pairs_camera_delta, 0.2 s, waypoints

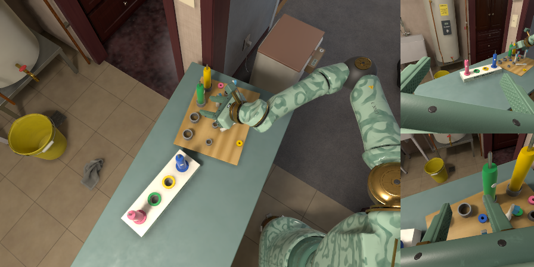R 28 -93 876, -67 -21 72, 55 -78 29, 51. L 39 515 415, -51 -77 39, 84 -35 41, 110. Base. Camera 1781, -3 -36 -93

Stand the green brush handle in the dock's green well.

R: position x=+1 y=-50 z=+28 rotation rx=+0.0 ry=+0.6 rz=+1.4 | L: position x=+0 y=+0 z=+0 | base forward=+0 left=+1 turn_left=+0.0
